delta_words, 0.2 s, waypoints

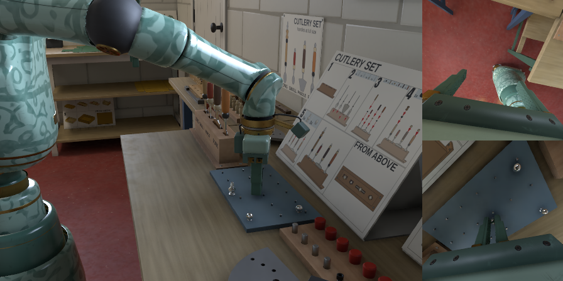R 90 377 789, 1 100 -1, -18 -1 -98, 11. L -260 213 1430, 0 100 0, 24 0 -97, 110. Base. Camera 402, 0 33 94, 100 1 0

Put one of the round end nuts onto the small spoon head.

R left 3 up 24 away 5 tipaway 1 close 11 L right 0 B500500500
